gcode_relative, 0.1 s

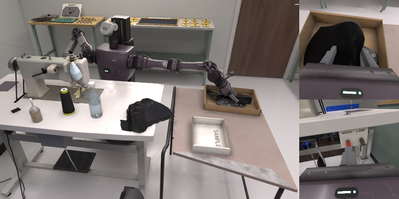R 363 -505 688, 99 1 -14, 1 -100 0, 0. L 275 962 755, -11 74 -67, 99 14 0, 68. Base. Camera 1618 838 1528, -80 -27 -54, -32 95 0

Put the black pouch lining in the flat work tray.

T1 G91 G1 X0.0 Y0.0 Z0.0 A0.0 B0.0 C0.0 S0.2
T2 G91 G1 X0.0 Y0.0 Z0.0 A0.0 B0.1 C0.1 S57.9
